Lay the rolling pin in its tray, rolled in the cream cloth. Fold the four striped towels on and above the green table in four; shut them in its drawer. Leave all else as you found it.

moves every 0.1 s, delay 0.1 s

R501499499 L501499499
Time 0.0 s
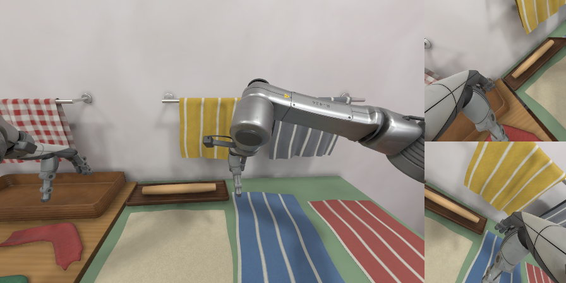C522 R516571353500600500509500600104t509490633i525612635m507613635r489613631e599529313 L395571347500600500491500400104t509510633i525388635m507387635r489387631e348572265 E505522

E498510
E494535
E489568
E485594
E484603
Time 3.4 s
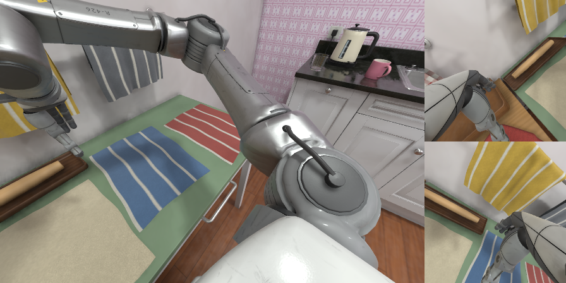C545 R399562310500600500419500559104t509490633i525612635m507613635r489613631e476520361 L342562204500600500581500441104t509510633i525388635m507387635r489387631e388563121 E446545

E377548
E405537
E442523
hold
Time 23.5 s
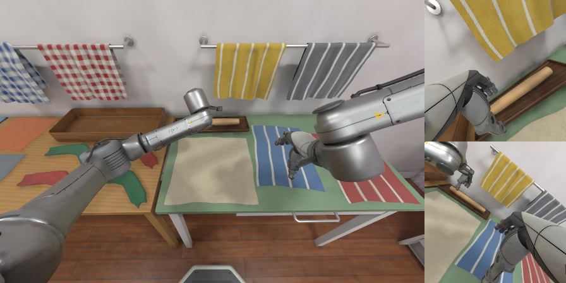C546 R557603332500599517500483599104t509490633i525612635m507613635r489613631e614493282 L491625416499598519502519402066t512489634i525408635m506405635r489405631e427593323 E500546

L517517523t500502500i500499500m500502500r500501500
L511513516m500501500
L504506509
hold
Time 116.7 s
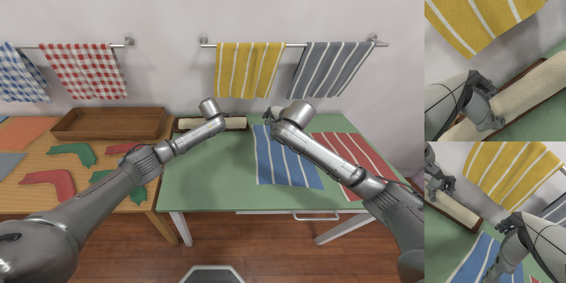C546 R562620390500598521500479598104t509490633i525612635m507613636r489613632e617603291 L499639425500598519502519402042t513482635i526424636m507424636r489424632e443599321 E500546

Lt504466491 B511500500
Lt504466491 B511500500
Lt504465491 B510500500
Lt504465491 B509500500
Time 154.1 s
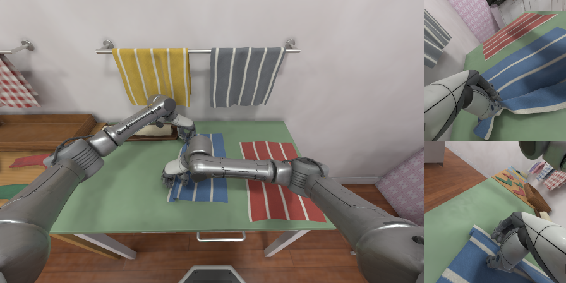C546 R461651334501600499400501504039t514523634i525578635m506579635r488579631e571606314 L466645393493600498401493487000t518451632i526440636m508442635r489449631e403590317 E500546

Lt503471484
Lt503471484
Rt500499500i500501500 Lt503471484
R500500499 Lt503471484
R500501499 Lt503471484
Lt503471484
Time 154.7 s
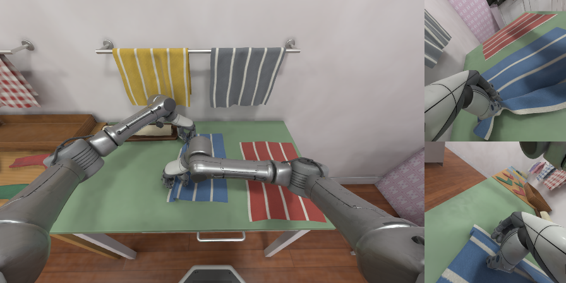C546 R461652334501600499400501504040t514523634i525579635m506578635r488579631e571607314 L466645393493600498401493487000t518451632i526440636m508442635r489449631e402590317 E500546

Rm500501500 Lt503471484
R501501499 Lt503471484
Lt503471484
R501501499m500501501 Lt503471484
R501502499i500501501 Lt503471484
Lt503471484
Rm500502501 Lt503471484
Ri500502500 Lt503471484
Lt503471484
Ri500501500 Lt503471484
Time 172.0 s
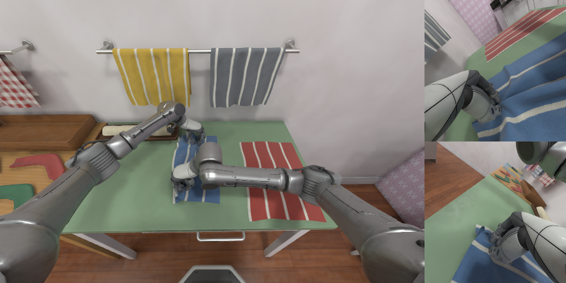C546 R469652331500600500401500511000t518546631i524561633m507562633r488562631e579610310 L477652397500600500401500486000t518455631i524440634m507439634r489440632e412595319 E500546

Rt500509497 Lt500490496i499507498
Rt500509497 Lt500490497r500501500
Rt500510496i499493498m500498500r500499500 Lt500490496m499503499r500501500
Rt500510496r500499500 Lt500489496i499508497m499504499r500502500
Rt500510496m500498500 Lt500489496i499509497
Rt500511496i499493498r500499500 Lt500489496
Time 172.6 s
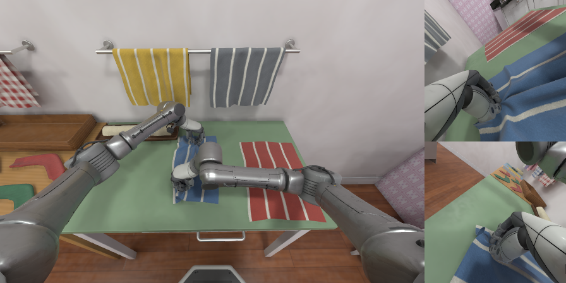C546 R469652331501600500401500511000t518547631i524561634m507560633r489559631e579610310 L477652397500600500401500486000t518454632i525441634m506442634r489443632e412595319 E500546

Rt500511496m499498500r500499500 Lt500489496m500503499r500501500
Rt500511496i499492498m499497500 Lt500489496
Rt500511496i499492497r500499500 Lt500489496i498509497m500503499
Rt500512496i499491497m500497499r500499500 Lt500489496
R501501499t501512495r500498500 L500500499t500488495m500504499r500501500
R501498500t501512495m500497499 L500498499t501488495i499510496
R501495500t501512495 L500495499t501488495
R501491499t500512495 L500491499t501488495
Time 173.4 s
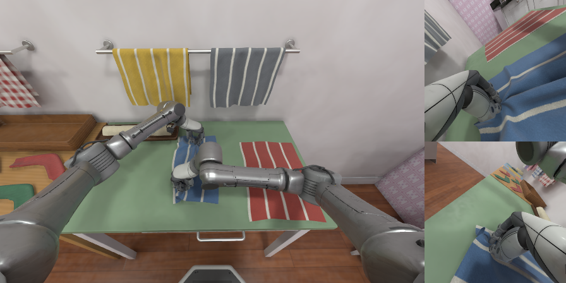C546 R470651331501600500401501511000t518547632i524561635m506559634r489557631e579610310 L477652396500600500401500486000t518453632i525441635m506444634r489445632e411595319 E500546

R501488498500500501500t501512496m500497499 L500487499t500489495r500501500
R501485498t501512496i499490497 L501484498t500489496
R501485499t501512495 L501484498500501500500t500489496
R501486499t501513494i498489496m500496498r500499500 L501486499t500489496
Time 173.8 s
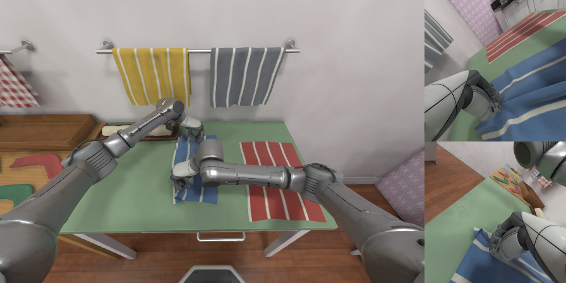C546 R470646330500600500401500511000t518548632i525561635m506559634r489557631e580608312 L477647396500600500401500486000t518452631i525441635m506445633r489446632e410593319 E500546

R501489499t501513495 L500489500t500489495i497511496m500502499
R500491499t501513495 L500491499t500489495
Rt501513495r500499500 L500494498t500489496
R500497499t501513495 Lt500490496
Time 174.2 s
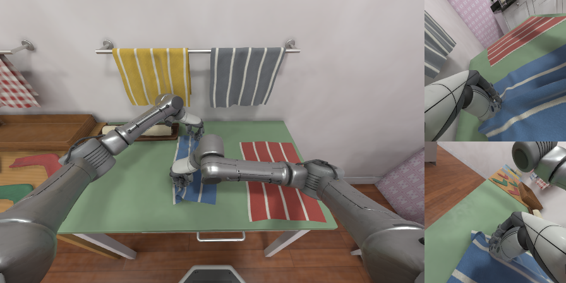C546 R470642330500600500401500511000t518548632i525561635m506559634r489556631e580606313 L477643396500600500401500487000t519451631i524441635m506445633r489446632e409591320 E500546

Rt501513495m500495499 L501499499t500491496r500501500
Rt501513495 Lt500490496i499510496
Rt501513494i498489496m500495498 Lt499506503i501502500m501499502r500503500
Rt501514494r500499500 Lt499505503i501504500m501500502r500498500
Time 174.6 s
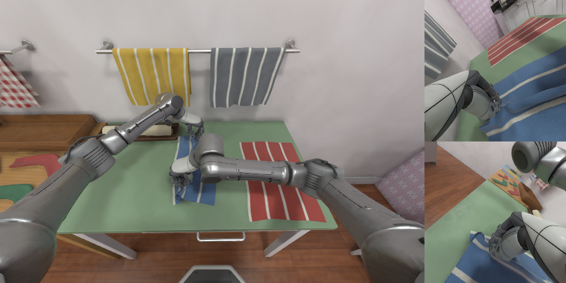C546 R470642330500600500401500511000t518548632i525561635m506558635r489555631e580606313 L477643396500600500401500487000t519451631i525442635m506445633r489447632e409591320 E500546

Rt501514494 Lt499503503i500504500m500501502
Rt501514494 Lt499500500i499502499m499500500
Rt501514494 Lt500495498i498504498m500501499
R503502499t501514494 L503499498500500501500t500497498i499502499m500499499r500498500
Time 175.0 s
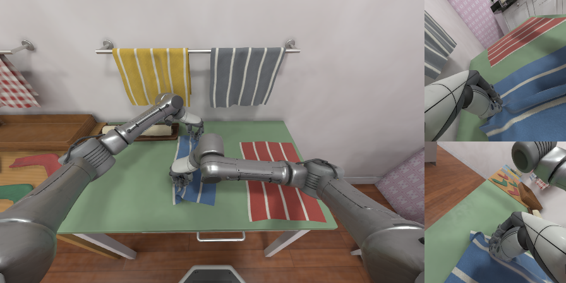C546 R470642330500600500401500511000t518548632i525561635m506558635r489554631e580606313 L477643396500600500401500487000t518455634i525443635m506445635r489445632e409591320 E500546

R505506499t501514494 L505499498500500502500t500501500i499500500m500498500r500497500
R506508499t501514494 L507499497500500503500t499506501i500495500m500493501r500493500
R506508499t501514494 L506499497t499504501i500497500m500496501r500497500
R506507498t501514494 L506499497500500502500t499506500i501495500m500495500r500495500
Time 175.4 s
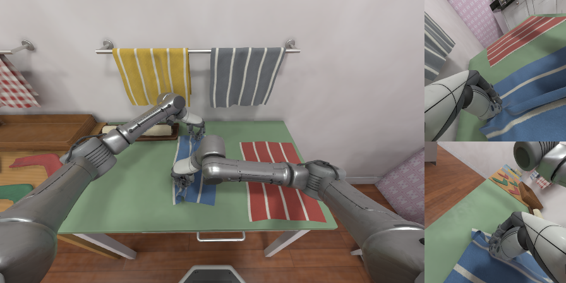C546 R472645331500600500401500511000t518548632i525561635m506558635r489554631e582607311 L479643396497600500401497487001t517458634i524441635m506440635r489440631e411591320 E500546

R506507498t501514494 L506499498500500502500t499507500i500493500m500494500r500494500
R504504499t501514494 L504499498500500502500m500494500r500494500
Rt501514494
Rt501514494
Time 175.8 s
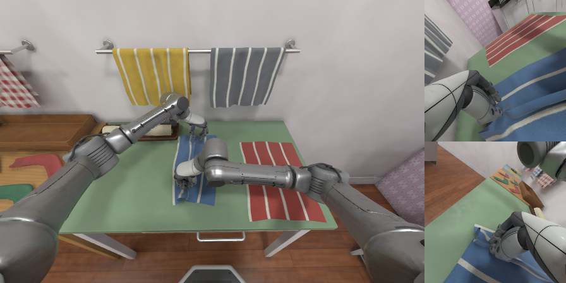C546 R473647330500600500401500511000t518548632i525561635m506558635r489554631e583608310 L480643395495600500401495487014t516465634i525434635m506434635r489434631e412591321 E500546

Rt501514494
Rt501514494
Rt501514494 L501499499
Rt500511495i499491496m500497498r500502500 L504499499499500501500t499504500i500497500m500497500r500496500
Rt499499499i500499499m500504500r500509501 L509498498499499503500t499506500i500495500m500494500r500494500
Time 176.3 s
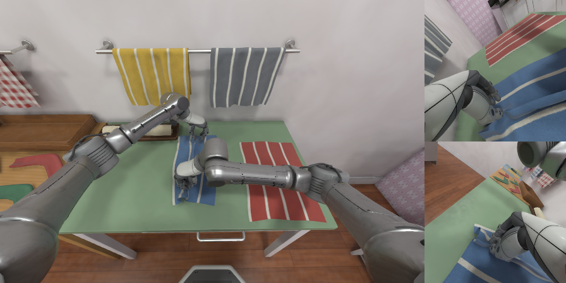C546 R473647330500600500401500511000t518548632i525561635m506558635r489554631e583608310 L481643396494600499401494487017t516466634i525433635m506433635r489432631e413590321 E500546

Rt497486502i500508500m500511501r500510500 L510498497t499505500m500495500
Rt497482502i500511500m500513501r500514500 L505499498500500502500
Rt497483502i500511501r500511500
Rt499492500r500508500 L500499499
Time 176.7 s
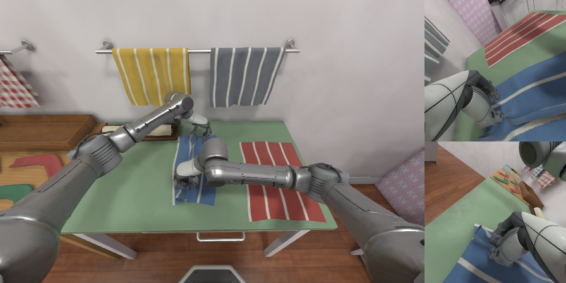C546 R473647330500600500401500511023t515532634i525571635m506571635r489569632e583608310 L483643395491600499401491487026t515471634i525428635m506428635r489427632e415590322 E500546

Ri500501500
hold
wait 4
R501495499501500499500i500501500m500501500r500501500 L501500498500500501500t500501500i500499500m500499500
R502490499t500498500i500502500m500502500r500502500 L503500497500500502500i500498500r500499500
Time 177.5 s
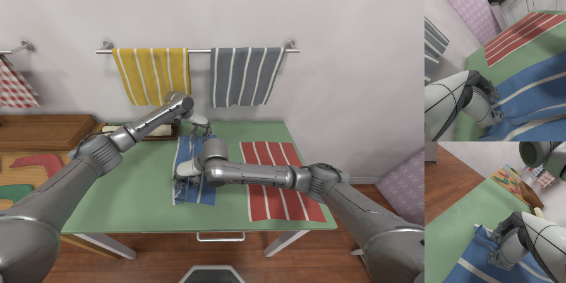C546 R473647330500600500401500511026t515529634i525572635m506572635r489573631e583608310 L483643395491600499401491487027t515471634i525428635m506428635r489427632e415590322 E500546

R504484499500500498500i500502500m500502500 L505501497500500503500t500502500i500498500m500498500r500498500
R507482499499500497500i500502500m500502500 L507501497500500503500
R510486499499500496500t500498501r500501500 L507501497500500503500t500502500i500498500m500498500r500498500
R513493499500500496500 L507501498500500502500i500499500m500499500
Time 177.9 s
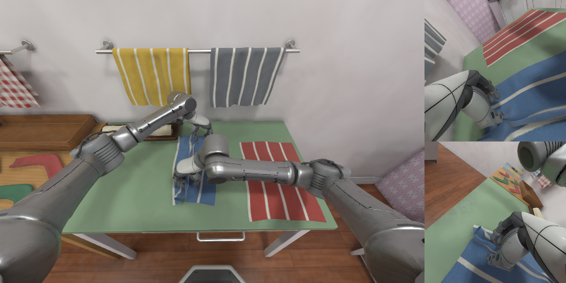C546 R476641330503600500401503511030t515528634i525574635m506574635r488575632e584603313 L485644394488599498402488487030t515473634i525426635m506426635r489425632e417589323 E500546

R516498499500500496500t500499500 L506502499
R519500499500500496500 L506502499
R522502499499500496500 L505501499
R524504499499500497500 L505501499
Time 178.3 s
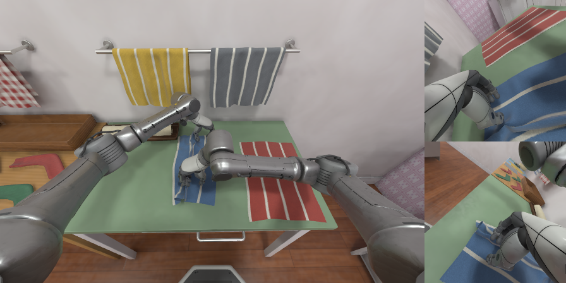C546 R483640330509600500401509511032t515526634i525575635m506575635r488575632e589601313 L487645394486599498402486487032t515473634i525425635m506425635r489424632e419590323 E500546

R524505499500500497500 L504501498
R523506499500500497500 L504500498
R519505499
R513504499 L501499499
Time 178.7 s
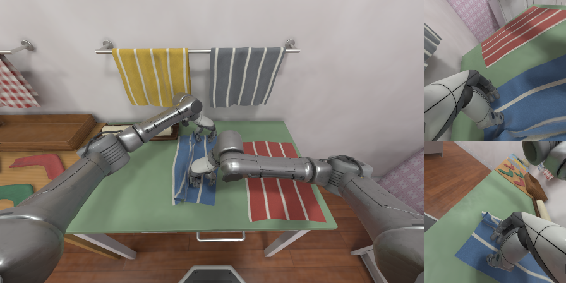C546 R492643330513599499401513511032t515526634i525575635m506575635r488575632e596599310 L489645394486599498402486487032t515473634i525425635m506425635r489424632e420590324 E500546

R507502500500500499500
hold
hold
hold
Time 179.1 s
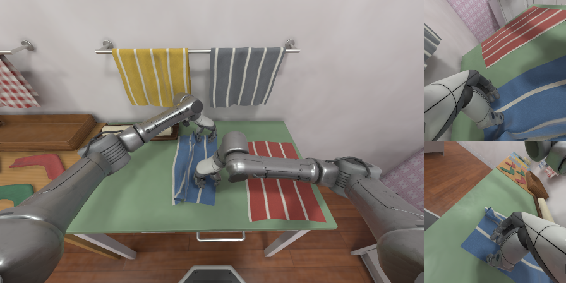C546 R495644331514599499402514511032t515526634i525575635m506575635r488575632e598599310 L489645394486599498402486487032t515473634i525425635m506425635r489424632e420590324 E500546

hold
hold
R499500499 L499499499
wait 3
R500502499m500501500 L500502498
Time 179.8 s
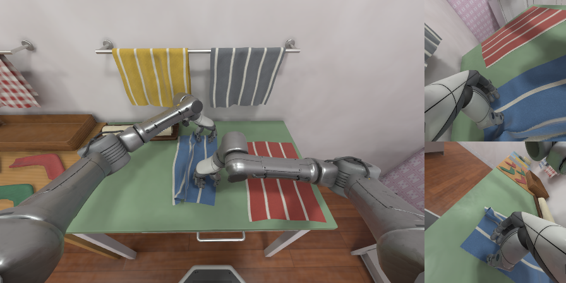C546 R495644331514599499402514511032t515526634i525575635m506575635r488575632e597599310 L489645394486599498402486487032t515473634i525425635m506425635r489424632e420590324 E500546

R500505499i500501500r500501500 L500504498i500499500
R501507499 L501506498
R501508499 L501505499t500501500m500499500
R501508498 L501505499500500501500
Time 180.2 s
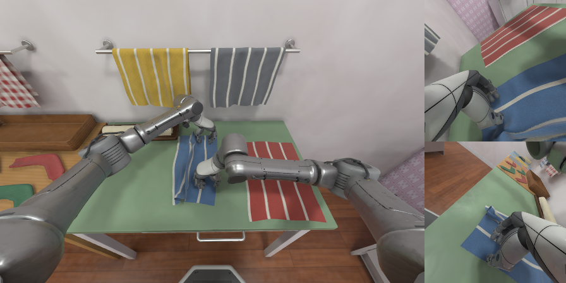C546 R495647331514599499402514511033t515526634i525575635m507575636r488576632e598601309 L489648394486599498402486487033t515474634i525424635m506425635r489424632e421591323 E500546

R501507498499500500500t500499500 L501505499r500499500
R501506499 L502505499
R501506499 L501505498
R500504499 L501503499
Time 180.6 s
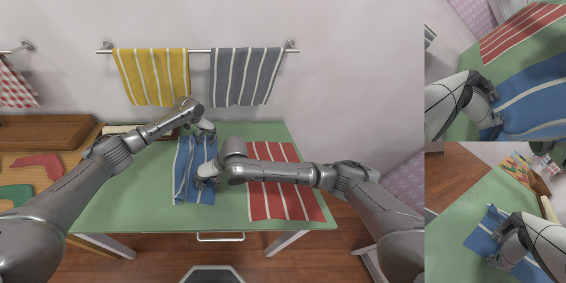C546 R495650330514599498402514511034t514526634i525575635m507575636r488576632e598602308 L490650394485599498402485487034t514474634i525424635m506424635r489423632e422592323 E500546

R500502499
L500499499
hold
hold
L499500499
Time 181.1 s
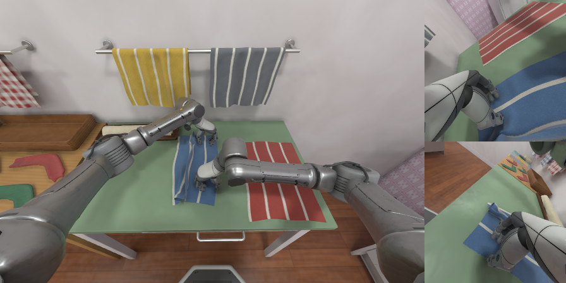C546 R496651330514599498402514511034t514526634i525575635m507575636r488576632e598602308 L490651394486599498402485487034t514474634i525424635m506424635r489423632e422592323 E500546

R500500499
L499501498
R500501499 L499502498
hold
R500500499 L499501499
R502500499 L501501499i501499501
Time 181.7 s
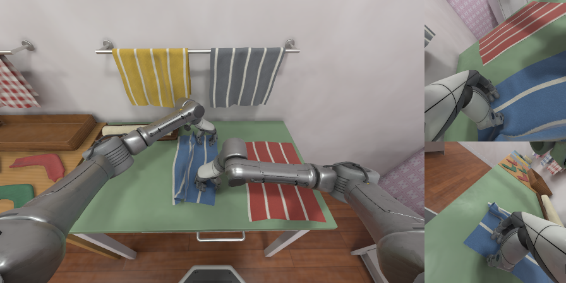C546 R496651331514599498402514511034t514526634i525575635m506575635r488576632e598602308 L490651394486599498402486487033t514474634i524425635m506424635r489423632e422592323 E500546

R506500499i500501500 L503501498
R510500500m500501500 L507501498500500500500m500499500
R513500500 L510502498i500497501
R516499500 L512502498i500495501
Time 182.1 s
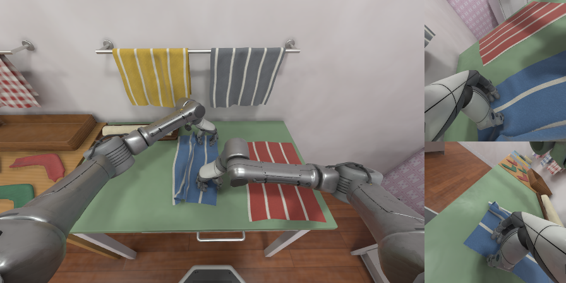C546 R498651331514599498402514511034t514526634i525576635m507576635r488576632e601602306 L492651394486599498402486487032t514474634i525427635m506425635r489423632e424592323 E500546

R518499500 L514502497
R519499501 L514502497i501493501
R519498501 L514502497
R519498500 L514503497i501492501
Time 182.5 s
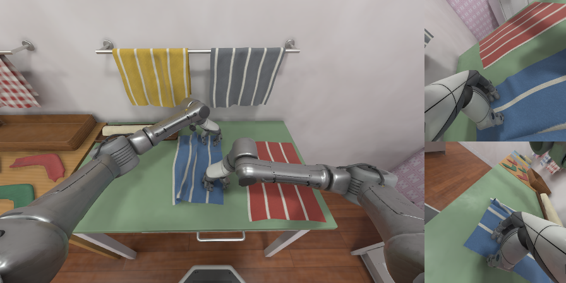C546 R506651331513599498402514511035t514526634i525576635m507576635r488576632e608599304 L497651394486599498402486487032t514474634i525427635m506424635r489423632e428592324 E500546

R519499500500500499500 L515503497m500498501
R519499500 L514503497i501491501
R519499500 L514502498
R518499500 L514502498i501491501
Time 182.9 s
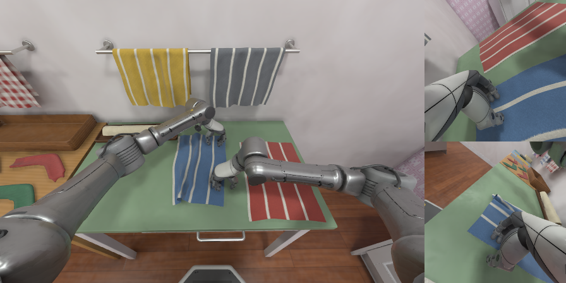C546 R514651331514599498402514511035t514526634i525576635m507576635r488576632e614596300 L502651394486599498402486487033t514474634i525426635m506425635r489423632e432592325 E500546

R518499501 L514503498
R517499501 L513503497i500493501
R514499500 L511503497500500500500
R511500499 L508503497
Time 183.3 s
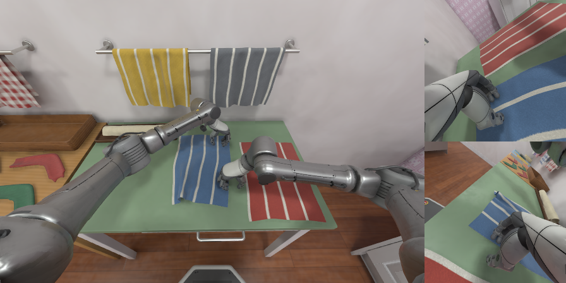C546 R521650332514599498402514511035t514526634i525576635m507576635r488576632e619593297 L508651394486599498402486487034t514474634i525424635m506424635r489423632e436592325 E500546

R507500499 L506503498
R504500500 L504502498i501493502
hold
hold
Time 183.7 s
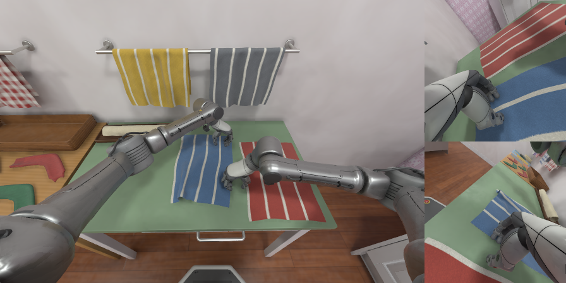C546 R524651332514599498402514511035t514526634i525576635m507576635r488576632e621592296 L510651393487599498402487487034t514474634i525424635m506424636r489423632e438591325 E500546

hold
R495496496 Li501494501
R490494493
R487495492
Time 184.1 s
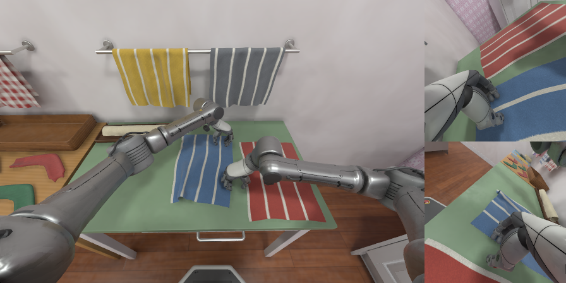C546 R522649331514599498402514511035t514526634i525576635m507576635r488576632e620593297 L510651393487599498402487487034t514474634i525424636m506423636r489423632e438591325 E500546

R487497492
R488499492500500501500
R488501492
R488504492
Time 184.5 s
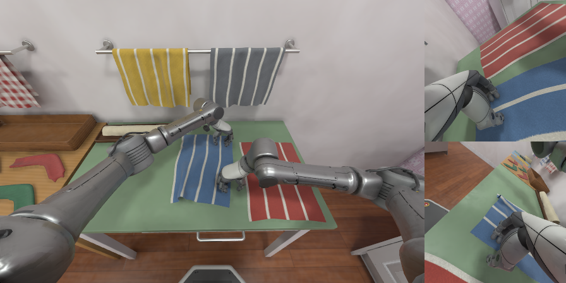C546 R517649328514599498402514511035t514526634i525576635m507576635r488576632e617595298 L510651393487599498402487487034t514474634i525424636m506423636r489423632e438591325 E500546

R488506492 Lm500500499
R492504494
hold
Lm500501500
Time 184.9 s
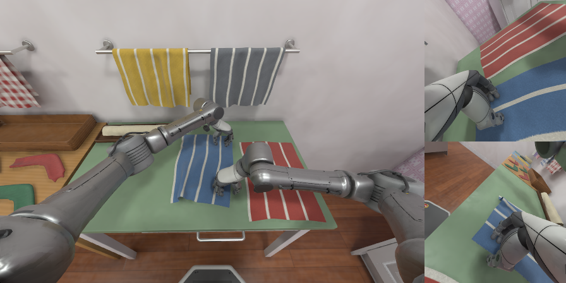C546 R514651326514599498402514511035t514526634i525576635m507576635r488576632e615598298 L510651393487599498402487487034t514474634i525424636m506423635r489423632e438591325 E500546

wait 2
R500501500
R500502500
R500502499
R500502499 Li500495500
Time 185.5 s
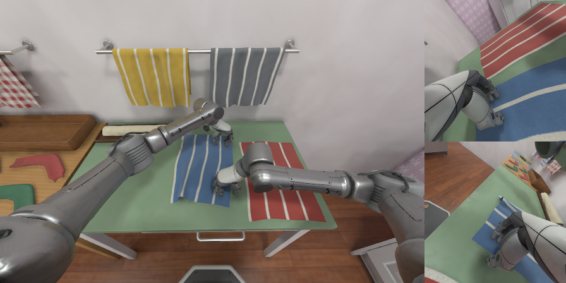C546 R514651326513599498401513511034t514526634i525576635m506576635r488576632e615598298 L510651394487599498402487487034t514474634i525424636m506424635r489423632e438591325 E500546

hold
R501503499
R503503500 Li501495501
R506502500i500500501
R510502500
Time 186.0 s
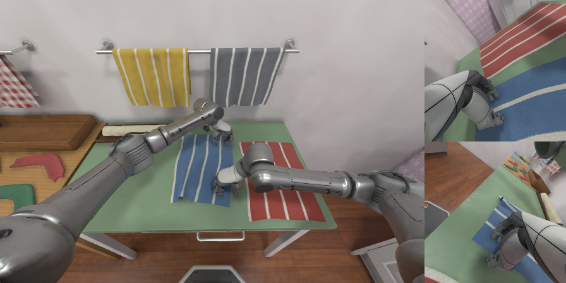C546 R515651326513599498401513511034t514526634i525576635m506576635r488576632e616598297 L510651393487599498402487487034t514474634i525423635m506424635r489423632e438591325 E500546

R514502500 Li501496501
R517502501
R519501501
R518501501500500498500
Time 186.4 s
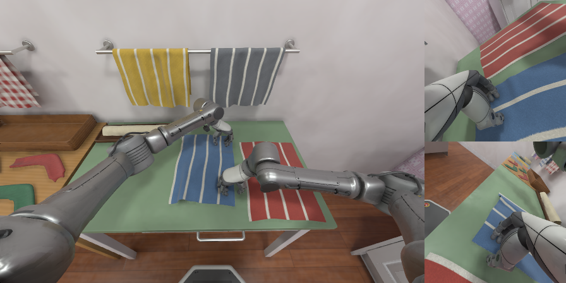C546 R521651326513599498401513511035t514526634i525576636m506576635r488576632e621595295 L510651393487599498402487487034t514474634i525424635m506424635r489423632e438591325 E500546

R516500501
R512500501
R508501500
R504501500
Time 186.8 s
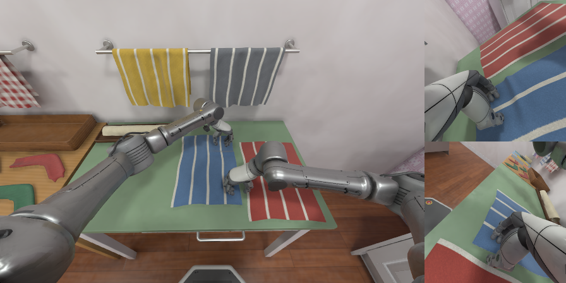C546 R526651327514599498402514511035t514526634i525576636m506576635r488576632e624593293 L510651393487599498402487487034t514474634i525424635m506424635r489423632e438591325 E500546

Ri499499499
Li501496502
hold
hold
R499492499500501500500i500501500 L498496497500500500500
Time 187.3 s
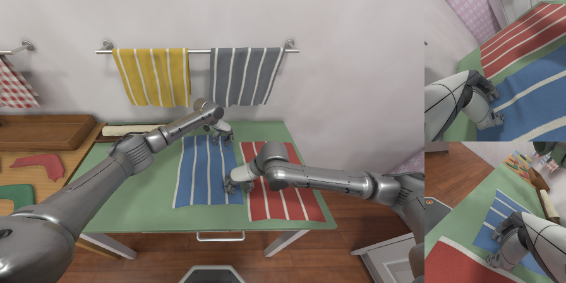C546 R526651327514599498402514511034t514526634i524575635m506576635r488576632e624592293 L510651394487599498402487487034t514474634i525425636m506424635r489423632e438591325 E500546

R499484499501501501500 L498488497500499499500
R499476499501502502500i501501500 L498478497501498498500i500498500
R500474499501504503500t500499500i501501500m500501500r500501500 L497474497501496498500t500501500i499502499m500499500r500499500
R500479500500508503500 L494479496501492498500
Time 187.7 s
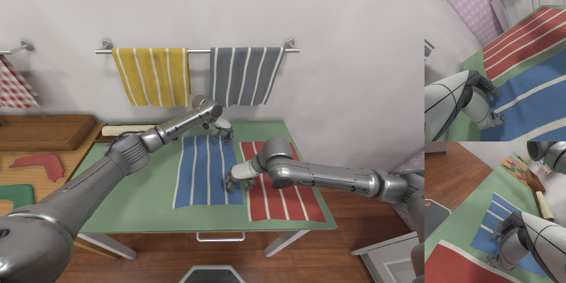C546 R526643327511599499402511514035t514525634i525576635m506577635r488576632e626589292 L509644392489599499402489483036t514474634i525421637m506424635r489423632e433591325 E500546

R500488502500512502500t500498500i500502500m500502500r500502500 L493487496500489498500
R500493506501514501500m500501500 L490492497500487498500t500502500i500500499m500498500r500499500
R500494508501514501500t500498500i500502500m500502500r500502500 L489493497501486498500
R500494510501514501500m500501500 L486495496501486499500t500502500i500499499m500498500r500498500
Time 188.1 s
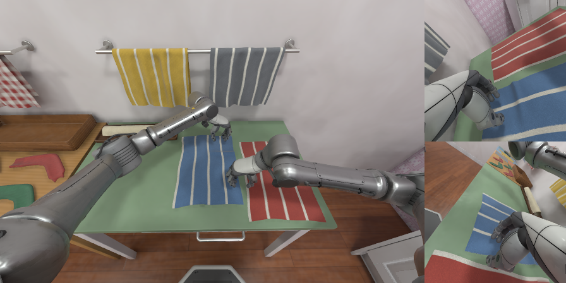C546 R526639329508600498406509532039t514524634i525578635m507578635r488578632e627590290 L506640392492600498406491466038t514476634i525422635m506422635r489422632e426593323 E500546

R500495512501514501500t500498500i500502500m500502500r500502500 L485495495501487499500t500502500i500498500
R501495515502514501500 L483495495501487499500m500498500r500498500
R501495517502514501500t500498500i500502500m500502500r500502500 L483495495501487499500t500502500i500498500
R501496518501514501500 L482496496501486499500t500502500m500498500r500498500
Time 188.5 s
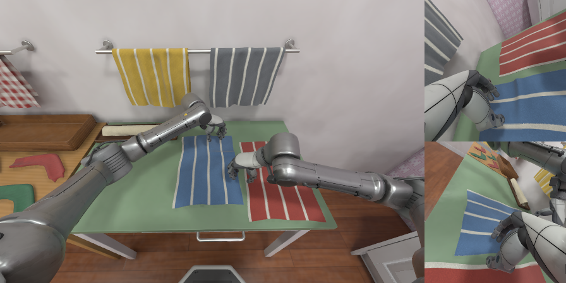C546 R527637335506600498414506550042t514522634i525580635m507580635r488580632e626593289 L500638390494600498414493449041t514478634i525420635m506420635r489420632e418597319 E500546

R501496520501514501500t500498500i500502500m500502500r500502500 L482496496501486499500i500498500
R501497521502514501500 L481497496501486499500t500502500m500498500r500498500
R501497521502514501500t500498500r500502500 L481497495501487499500i500498500
R502497522502514501500i500501500 L480498495501487499500t500502500r500498500
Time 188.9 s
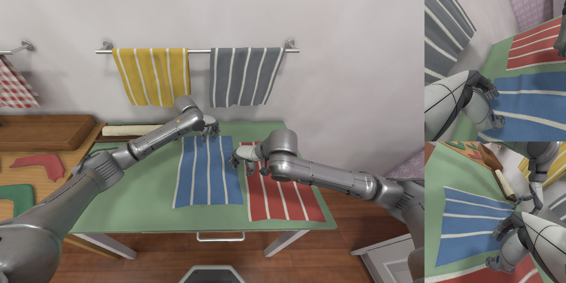C546 R528636344504600498425504567046t514520634i525582635m507582636r488582632e623596290 L493637389496600498426496433045t514480634i525418635m507418635r489418632e412602315 E500546

R501497523501514501500t500498500i500501500m500502499r500502500 L480498496501487499500i500498500m500499500
R501498523501514501500i500501500m500502499 L482498496501486499500t500502500m500498500r500498500
R501498524502514501500t500498500i500502500m500502500 L483498496501486499500
R501498523502514501500r500501500 L484499496501487499500t500502500i500498500m500498500r500498500
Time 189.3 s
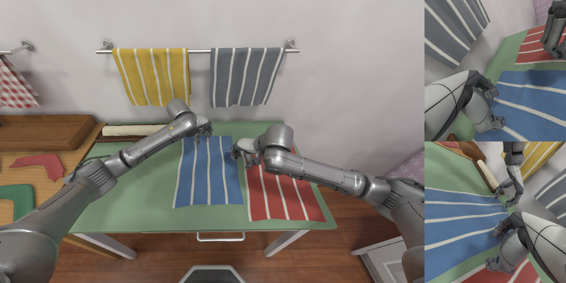C546 R528636354502600499440502580049t513518634i525583635m507584635r488584632e619600292 L486636388498600499440498420049t513482634i525417635m507416635r489416632e408606310 E500546

R500498523502514501500t500498500i500502500m500502500r500502500 L485499497501487499500
R500499522501514501500m500501500 L487499497501487499500t500502500i500498500m500498500r500498500
R500499522501514500500t500498500i500502500m500501500r500502500 L489499497501486499500
R499500522501515500500m500501500 L490500497500486500500t500502500i500499500e500505496
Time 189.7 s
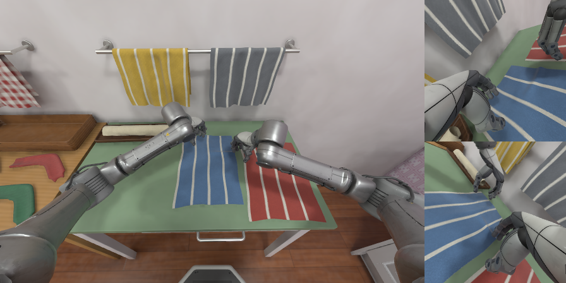C546 R529635364500600499457501591053t513516634i525585635m507586635r488586632e614603295 L480636387500600500457500410053t513484634i525415635m507414635r489414632e406609306 E500546

R498500522501514500500t500498500r500501500 L490501498500486500500i500498500m500499500r500499500
R498501523501514500500m500501500 L491501499500486500500
R497501525501514500500i500501500m500501500r500502500 L492502498500486500500t500501500m500499500r500498500
R496502525501514500500m500501500 L492502498500486501500t500501500m500499500
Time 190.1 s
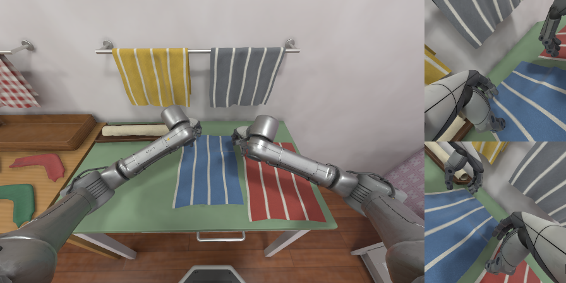C546 R528636374500600500477500597056t513515634i525587635m507587635r488587632e606605300 L477637386500600500476500403055t513485634i525413635m507413635r489413632e407612305 E500546

R495502526501514499500t500499500i500502500m500502500 L492502498500486501500t500502500i500499500m500499500
R495502524501513499500m500501500 L494502498500488500500m500499500
R496503520500511500500 L495502498500489500500
R497501516501508500500e485498510 L496502499500491500500
